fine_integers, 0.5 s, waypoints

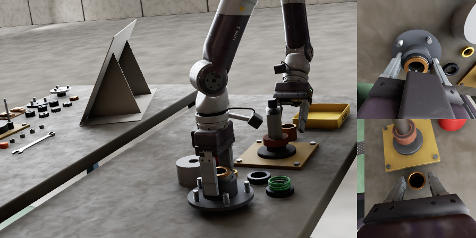R 366 22 35, 10 63 -77, 99 -17 0, 60. L 450 438 50, 1 0 -100, -15 -99 0, 74. Base. Camera 115 1550 520, 33 -90 -27, -94 -31 -12
36628,2222,3466,-19912,-16748,-7134,5966,44997,43813,5017,-31319,2301,-119,7385,0,0,0

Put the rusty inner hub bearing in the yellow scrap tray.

36935,3722,9124,-19391,-17176,-7027,5966,44960,43778,5629,-31321,2297,-167,6262,7,3,-1
